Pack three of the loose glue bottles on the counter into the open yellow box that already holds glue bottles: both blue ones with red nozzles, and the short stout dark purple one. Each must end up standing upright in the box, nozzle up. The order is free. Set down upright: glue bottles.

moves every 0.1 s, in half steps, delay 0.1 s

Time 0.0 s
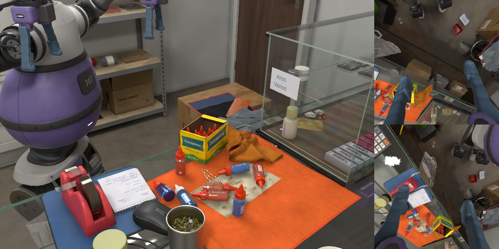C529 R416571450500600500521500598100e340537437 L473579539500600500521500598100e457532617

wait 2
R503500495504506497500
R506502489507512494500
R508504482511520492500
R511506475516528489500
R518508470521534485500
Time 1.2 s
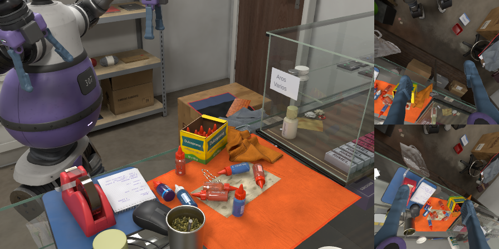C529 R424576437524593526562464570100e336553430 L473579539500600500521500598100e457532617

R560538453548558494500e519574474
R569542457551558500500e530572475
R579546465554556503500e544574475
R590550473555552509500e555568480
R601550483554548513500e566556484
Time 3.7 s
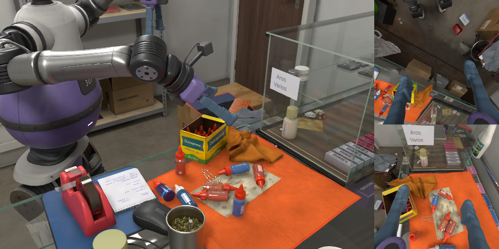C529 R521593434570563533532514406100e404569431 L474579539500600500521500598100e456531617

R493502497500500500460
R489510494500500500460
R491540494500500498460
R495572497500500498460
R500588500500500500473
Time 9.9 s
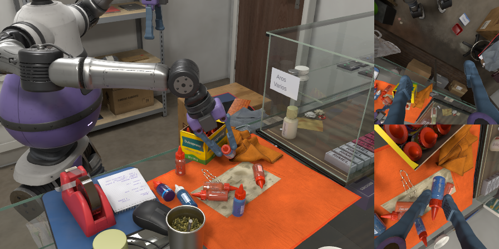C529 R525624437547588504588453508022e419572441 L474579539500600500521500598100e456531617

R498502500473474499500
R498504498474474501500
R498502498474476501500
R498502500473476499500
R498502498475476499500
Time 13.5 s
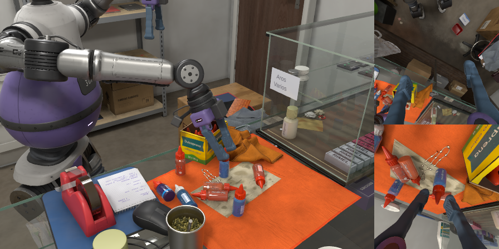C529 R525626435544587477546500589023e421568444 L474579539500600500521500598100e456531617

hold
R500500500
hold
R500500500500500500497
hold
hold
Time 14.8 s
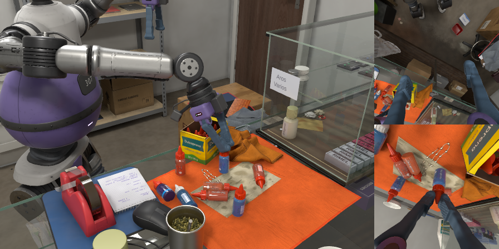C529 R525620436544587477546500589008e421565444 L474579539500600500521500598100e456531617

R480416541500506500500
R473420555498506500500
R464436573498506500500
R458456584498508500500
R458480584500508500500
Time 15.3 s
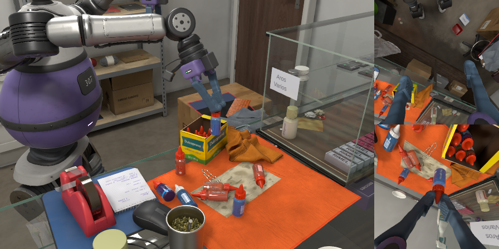C529 R518599449543586474550501586008e416553445 L474579539500600500521500598100e456531617

R461500580500506502500e496474511
R468522564500506502500
R477534546500508500500
R488526523
hold
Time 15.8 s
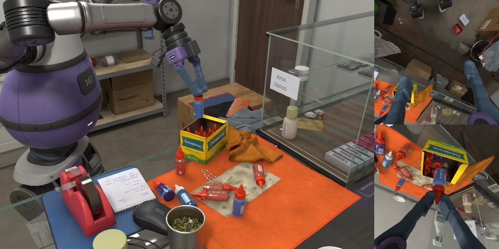C529 R509600468541586470556501583008e415547447 L473579539500600500521500598100e456531617

hold
hold
hold
hold
hold
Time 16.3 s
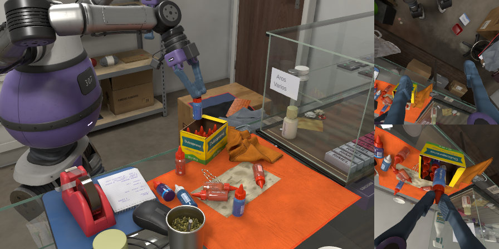C529 R508601469541586470557501582008e415548447 L474579539500600500521500598100e456531617

R500512498502500502500
R499524496
R499532496
R500532498
R500532500
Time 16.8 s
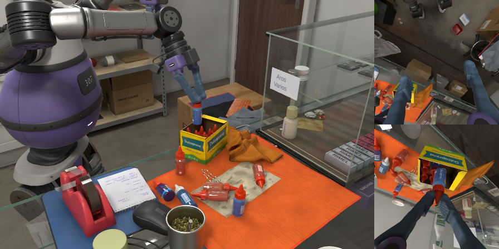C529 R508606468540587471557501582008e416550446 L474579539500600500521500598100e456531617

R500530500
R500520500
hold
hold
hold
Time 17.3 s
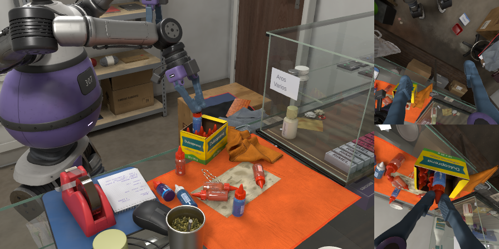C529 R508612468540587471557501582008e417552446 L474579539500600500521500598100e456531617

R497516496
R492532493
R490538490
R492534491
R494530493
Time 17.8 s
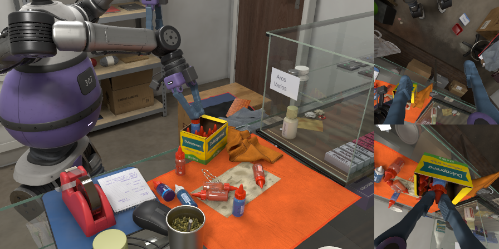C529 R507618467540587471557501582008e416554444 L474579539500600500521500598100e456531617

R495528497
R498524498e500502500
R500518498
R500508500
hold
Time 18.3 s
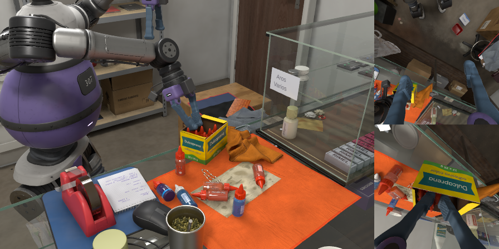C529 R506625465540587471557501582008e416556443 L474579539500600500521500598100e456532617

hold
hold
hold
R500500500502500500507
hold
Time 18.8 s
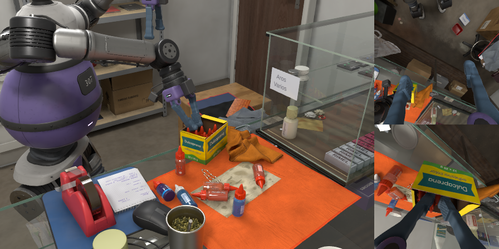C529 R506625466540587471557501582008e416556443 L474579539500600500521500598100e456532617

R500500500500500500500
hold
R500490500
R498474500
R496456503
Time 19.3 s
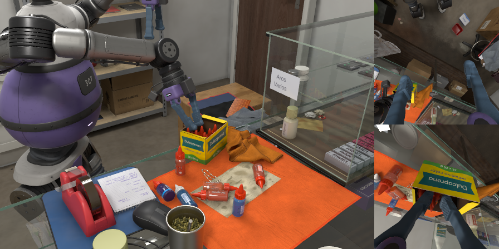C529 R506623466541587472557500582015e416556443 L474579539500600500521500598100e456532617

R493446506
R493456506
R496478501
hold
hold
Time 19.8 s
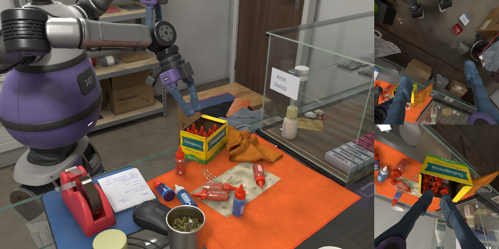C529 R505614466541587472557500582015e414552443 L473579539500600500521500598100e456532617

hold
R501472496500500500513
R504442489
R509426474498502498500
R511426457495504495500
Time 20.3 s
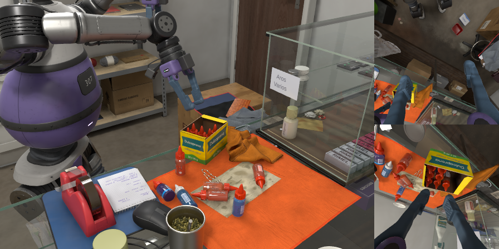C529 R505605464541587472557500582028e413550443 L474579539500600500521500598100e456532617

R518436437494504493500e485482497
R523450422494506491500
R527464413494506491500
R528478408494504493500
R530492406494504493500
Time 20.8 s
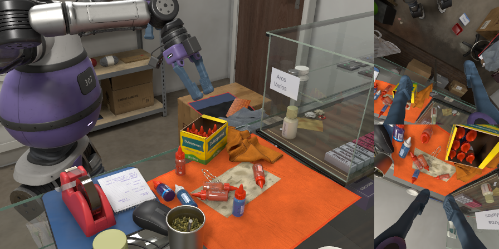C529 R511591444545582465561500580028e409548442 L473579539500600500521500598100e456531617

R530504406492506491500
R530516408492506491500
R530528410494504493500
R530540416494504493500
R531550422494504491500
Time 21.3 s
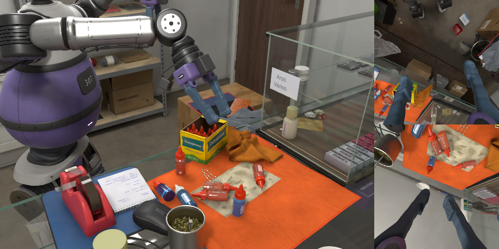C529 R519595419548577459564500577028e412554441 L473579539500600500521500598100e456531617

R529560435494504491500
R526566448494504493500
R521564465495504495500
R516558478495502495500
R508534490
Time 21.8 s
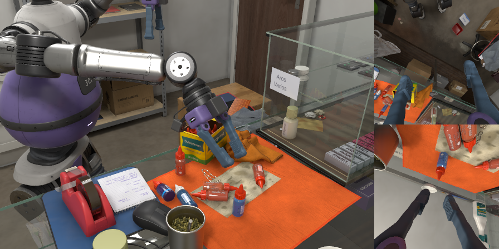C529 R526611404551573454567500574028e418565442 L474579539500600500521500598100e456531617

R504512499
hold
hold
R507520494
R512538487500502502500
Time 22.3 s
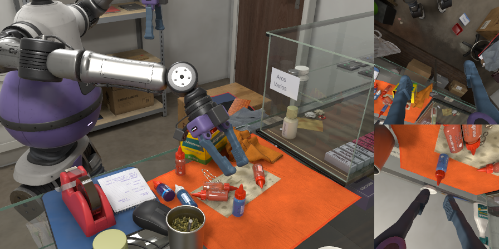C529 R527614403552571453567500574028e419567442 L473579539500600500521500598100e456531617

R514544487
R514536489
R510528490
R507522492
R504512497
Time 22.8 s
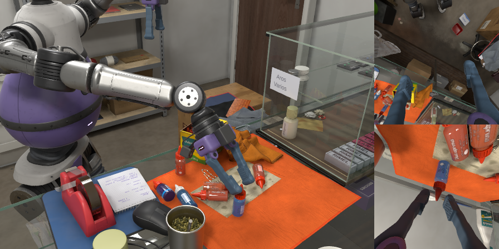C529 R530624400551572453568501574028e425575446 L473579539500600500521500598100e456531617

hold
hold
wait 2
R500500498500500500478
hold
R500500500
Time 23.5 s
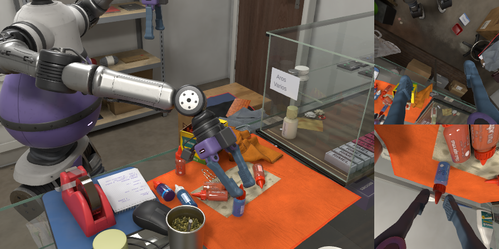C529 R530625399551572453568501574028e426576447 L474579539500600500521500598100e456531617

hold
hold
hold
R500500500500500500497
hold
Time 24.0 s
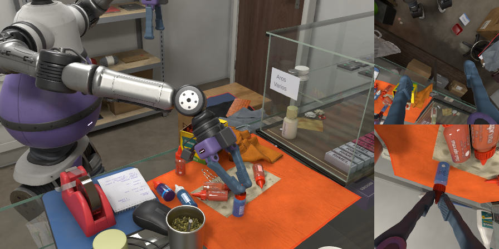C529 R530625399551572453568501574008e426576447 L473579539500600500521500598100e456531617

hold
R501476504
R498452509
R494434522
R488428533e478446490
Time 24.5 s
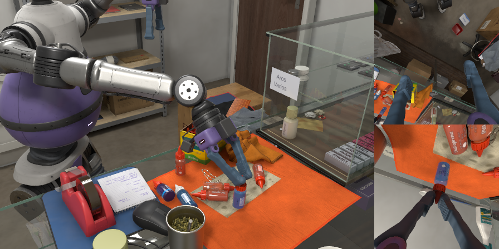C529 R530618401551572453568501574008e425573446 L474579539500600500521500598100e456531617

R484430552500498498500
R480436570
R474446583
R474456589500500500500
R474466593
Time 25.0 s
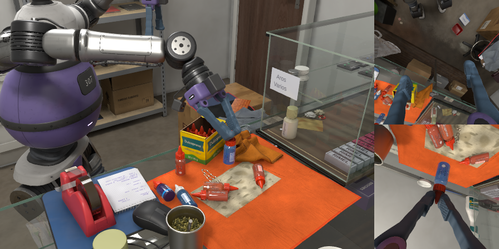C529 R525601419552571453567500574008e417558443 L473579539500600500521500598100e456531617

R473474597498500498500
R472482600
R472490600e497468515
R472496600500500500500
R472502600
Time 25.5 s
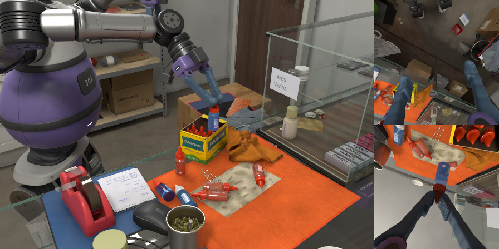C529 R517595446553570452567501574008e413549444 L473579539500600500521500598100e456531617

R474508593500500500500
R477514585
R481522567500500498500
R486526550
R493520526
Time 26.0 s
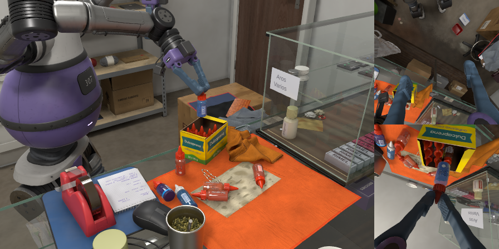C529 R511599468554568451567500574008e416545450 L473579539500600500521500598100e456531617

hold
hold
hold
R500512500
R500524500498500500500
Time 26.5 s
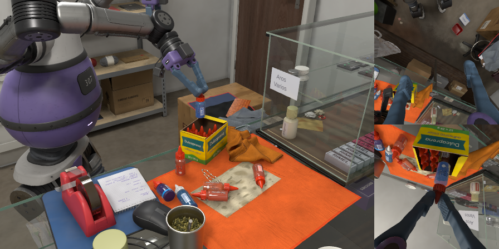C529 R510601471554568451567500574008e418545451 L473579539500600500521500598100e456531617

R500530500
R500530500
R498530500
R500528500
R500518500
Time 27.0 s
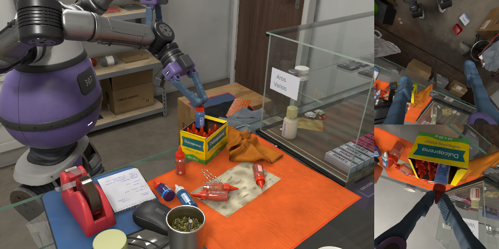C529 R510609471554568451567501574008e419548451 L474579539500600500521500598100e456531617

hold
hold
hold
R500516500
R498532502e507506505
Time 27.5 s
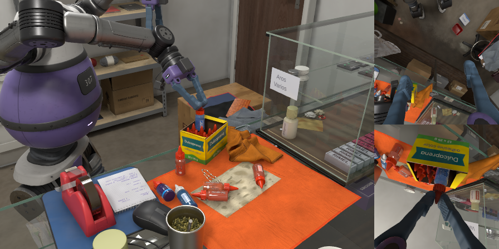C529 R510611471554568451567501574008e420549450 L473579539500600500521500598100e456531617

R498538502
R498534502
R496532501
R498528500
R500522500
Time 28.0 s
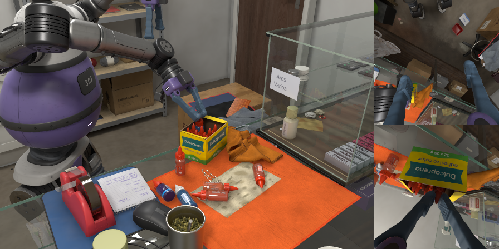C529 R509621471554568451567501574008e422552451 L473579539500600500521500598100e456531617

R500516500
R500510500
hold
hold
hold
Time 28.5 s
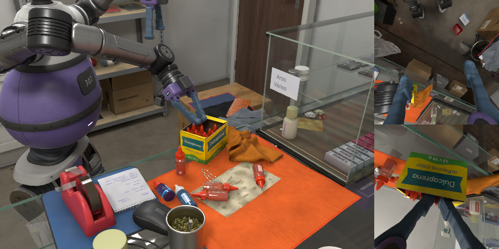C529 R509624471554568451567501574008e423554451 L474579539500600500521500598100e456531617

R500498500500500500507
hold
hold
hold
R498490500
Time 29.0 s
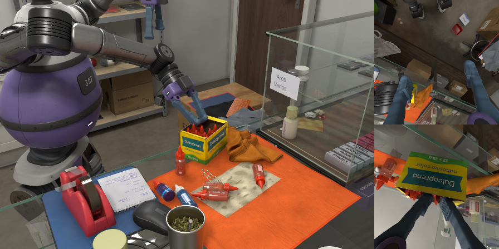C529 R509624471554568451567501574015e423554451 L474579539500600500521500598100e456531617

R498474500
R495458503
R491448508
R492454510
R495478505
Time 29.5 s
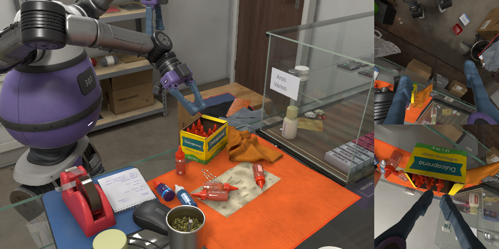C529 R508614472554568451567501574015e421550451 L473579539500600500521500598100e456531617

hold
hold
hold
R499470494500500500519
R495440487503502504500
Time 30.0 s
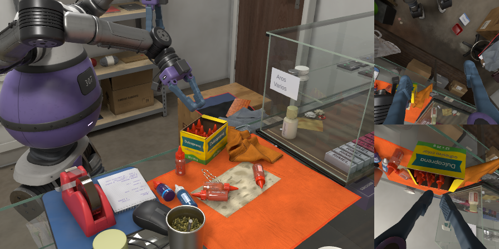C529 R507612472554568451567501574015e420549451 L474579539500600500521500598100e456531617

R483430469509506512500
R473438448514510520500
R465458430517512523500
R458480415517512525500e461500467
R457502411517512525500e462508467
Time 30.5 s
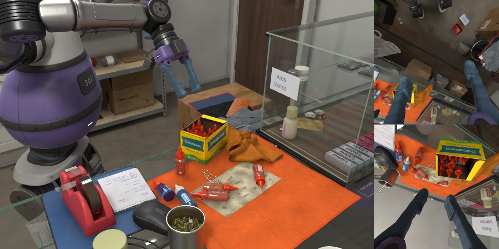C529 R501597459539581455572504569034e411545445 L473579539500600500521500598100e456531617

R457518411517512523500
R458534415515512521500
R461548418515510521500
R464560426515510521500
R468568433515510521500
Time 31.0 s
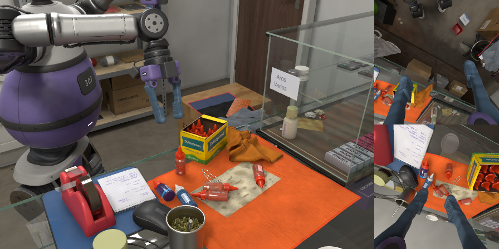C529 R489605435516593467578509563034e403550436 L473579539500600500521500598100e456532617

R475576446512510520500
R479580459512510518500
R486574472509508514500e516526501
R492564483506506509500
R497536495503502504500
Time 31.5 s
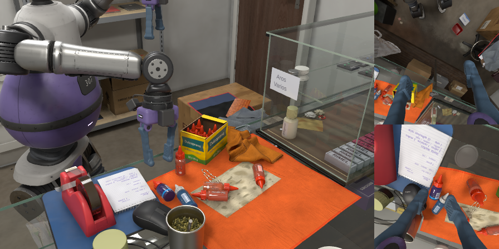C529 R483625423498597477581515557034e405560433 L474579539500600500521500598100e456531617

hold
R500500500
hold
R500504500
R500520498
R499540494
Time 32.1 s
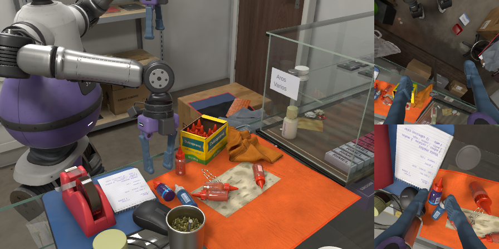C529 R483629423497597478581515557034e406562433 L474579539500600500521500598100e456531617

R499544494
R499540496
R499532496e503522495
R499524496e501520496
R500512498e504514497
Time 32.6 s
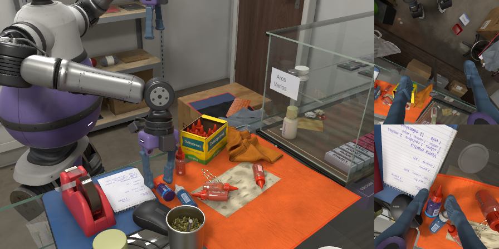C529 R483639422497597478581516557034e406567433 L473579539500600500521500598100e456531617

hold
hold
R500500500500500500487
hold
hold
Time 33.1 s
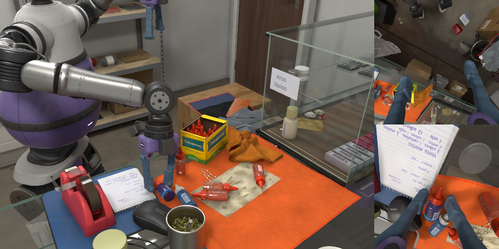C529 R483641421497597478581516557034e406569432 L473579539500600500521500598100e456531617

hold
hold
hold
R500496502
R500490502
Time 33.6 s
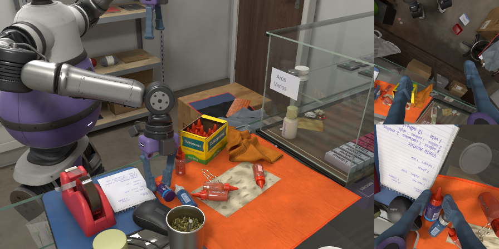C529 R483641421497597478581516557022e406569432 L474579539500600500521500598100e456531617

R500482500
R500480500
R500488500
hold
R500498498
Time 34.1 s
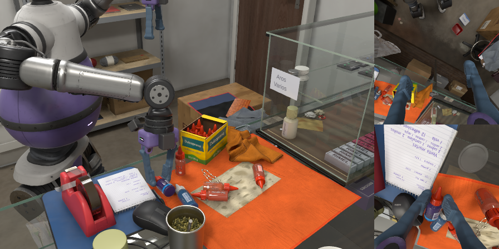C529 R483637422497597478581516557022e406567432 L473579539500600500521500598100e456531617

hold
hold
hold
hold
R498500498500500500490
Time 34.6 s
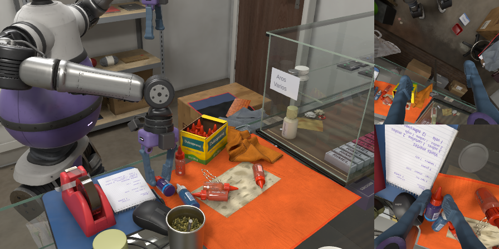C529 R483637422497597478581516557022e406567432 L474579539500600500521500598100e456531617

R495500497500500500490
R493500495500500500490
R490500492
R488500490
R486500491
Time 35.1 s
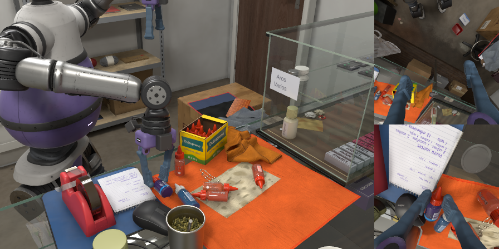C529 R481637420497597478581516557022e404567431 L474579539500600500521500598100e456531617

hold
hold
R500500500
hold
hold
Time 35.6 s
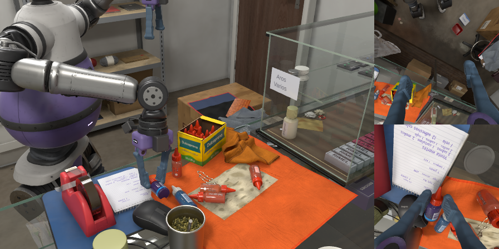C529 R480637419497597478581516557022e403567430 L474579539500600500521500598100e456531617

hold
hold
hold
L500502500
R500498500e500502500 L500508500e502510500
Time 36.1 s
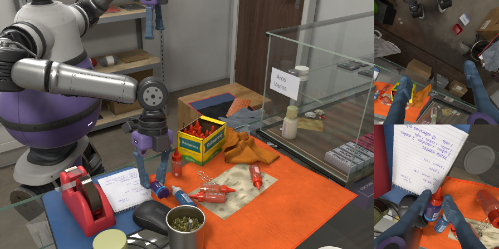C529 R479637419497597478581516557022e403567430 L474579539500600500521500598100e456531617

Re498508500 L500514500e500516500
Re498512500 L500518500e500520500
Re498514500 L500522500e500524500
Re496516501 L500528500e500528500
Re496520501 L500532500e500532500
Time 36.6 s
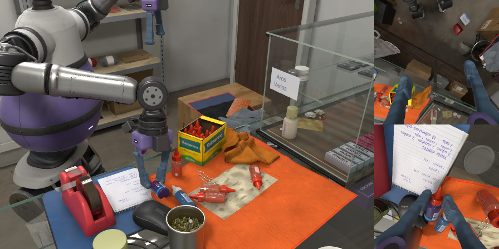C529 R479637419497598478581515557022e402570430 L474584539500600500521500598100e457536617

Re496522503 L500534500e500536500
R500498498e498524502 L500538500e500538500
Re498524502 L500540500e500538500
Re498524502 L500540500e500538500
Re499524504 L500542500e500540502
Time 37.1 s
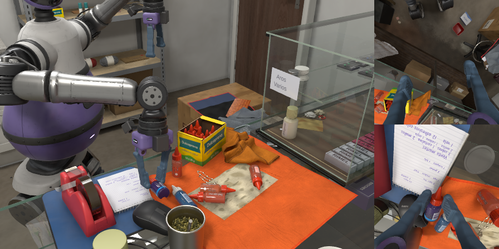C529 R480637419497598478581516557022e401576431 L474594539500600500521500598100e457546617

Re499526504 L500542500e500542502
Re499528504 L500540500e500542500
Re501526506 L500538500e500540500
Re501524506 L498538500e500538500
Re501524506 L498536500e498538500
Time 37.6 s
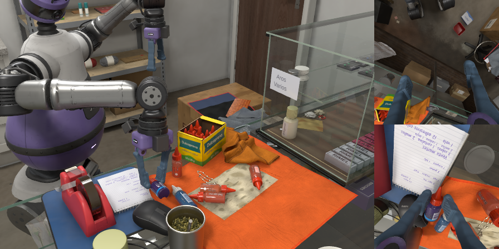C529 R480637419497598478581515557022e401583432 L474606539500600500521500598100e457557617

R500500500e501524506 L500530500e498536498
Re501520506 L500526500e500530498
Re501516504 L500522500e500524500
L500518500e500518500
R500502500 L500514500e500512500
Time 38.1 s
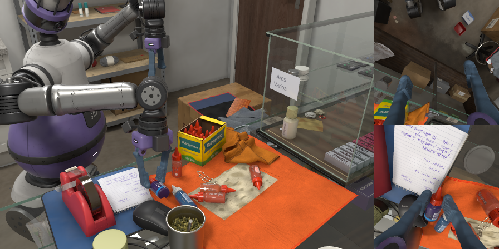C529 R479637419497597478581516557022e401589433 L473614539500600500521500598100e457566617

R500502500 L500508500e500506500
L500504500
hold
hold
hold
